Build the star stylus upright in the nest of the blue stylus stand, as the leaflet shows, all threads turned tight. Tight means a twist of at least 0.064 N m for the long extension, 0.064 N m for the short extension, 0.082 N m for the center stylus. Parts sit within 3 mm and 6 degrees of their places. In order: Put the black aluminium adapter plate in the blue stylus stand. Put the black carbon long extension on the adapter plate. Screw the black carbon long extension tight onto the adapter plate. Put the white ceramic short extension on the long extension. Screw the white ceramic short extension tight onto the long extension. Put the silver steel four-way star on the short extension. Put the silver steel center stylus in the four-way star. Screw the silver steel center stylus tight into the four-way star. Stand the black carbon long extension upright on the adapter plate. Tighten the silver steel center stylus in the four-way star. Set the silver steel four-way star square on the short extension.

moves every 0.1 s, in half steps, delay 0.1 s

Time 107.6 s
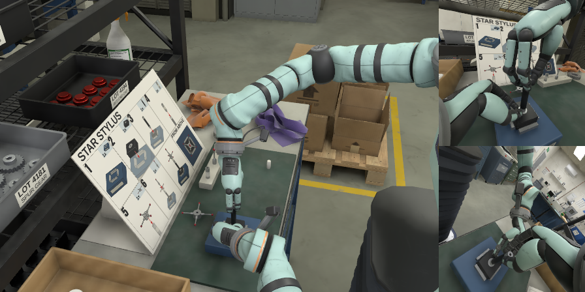C537 R504665422501600501474501403004t512531604i520546605m505548605e562610493 L503679417520567572596500473000t515468604i514454605m505463560e538647308

R503498501499594503500
R502498499498592501500m500494498
R502498499498592501500
R502498499498594501500
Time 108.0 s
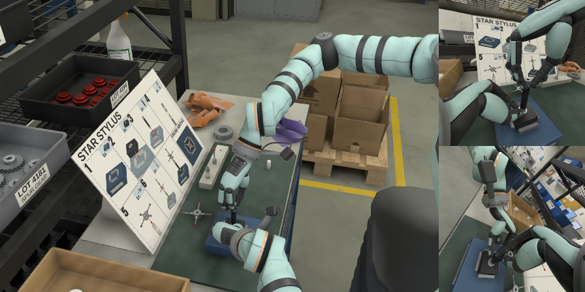C537 R504665422501600501418501442004t513531604i520546605m505548605e563608495 L503679417520567572596500473000t515468604i514454605m505463560e538647308

R502500499499594503500
R502500499501594502500
R502498499501586502500t501505499i499497499m500497499
R502498499501570502500t500501500i500499500m500499500
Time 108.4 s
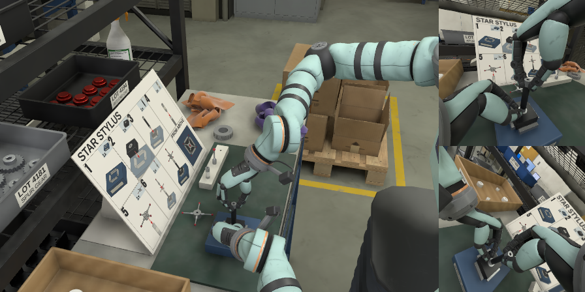C537 R504665421501600500400501509004t513531604i520546605m505548605e557612486 L503679417520567572596500473000t515468604i514454605m505463560e538647308

R502498499501548502500t500499500i500501500m500501500
R502500499502524499500t500499500i500502500m500502500
Rt500498500i500503500m500503500
Rt500497500i500503500m500503500
